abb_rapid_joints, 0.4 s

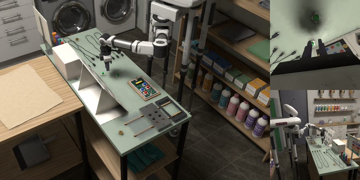R joints -37 103 90 120 77 84 -46, 622 -167 73, -2 0 -100, 59 81 -1, 23. Torso joints 625. Base. Camera 1744 911 1287, -59 -44 -68, -61 79 2
MoveAbsJ [-37.2,103.3,89.6,119.6,77.3,83.9,-45.7], vmax, fine, tool0;
g_MoveTo 22.5;
Set_torso [624.6];
Set_base [0.0,0.0,0.0];

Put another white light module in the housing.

MoveAbsJ [-31.2,102.2,92.4,115.6,79.3,82.7,-46.5], vmax, fine, tool0;
Set_base [0.1,0.1,0.0];
